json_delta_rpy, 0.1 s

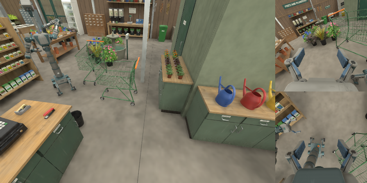R 325 -111 1280, 45 4 -89, 10 -100 1, 96. L 421 103 996, 25 -97 -7, -90 -21 -38, 96. Base. Camera -3206 181 1985, 58 -53 -62, -65 -76 3

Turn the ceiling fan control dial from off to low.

{"right": {"position": {"x": -0.2, "y": -0.4, "z": 0.0}}, "base": {"forward": 31.8, "left": -2.9, "turn_left": -1.0}}
